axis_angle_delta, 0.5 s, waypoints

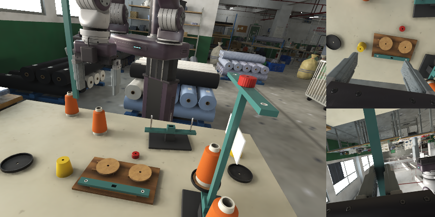R 457 45 339, 87 42 -27, -44 90 0, 20. L 518 289 281, 0 0 -100, -48 88 0, 94. Base. Camera 801 723 460, -74 -53 -42, -61 78 10

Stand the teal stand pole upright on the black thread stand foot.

right position: -0.1 0.0 0.1; rotation: 0.24 -0.97 -0.01 0.2; gripper: 0.0
left position: -0.1 0.0 0.1; rotation: 0.41 -0.91 0.00 0.1
base: -4.8 6.3 4.3
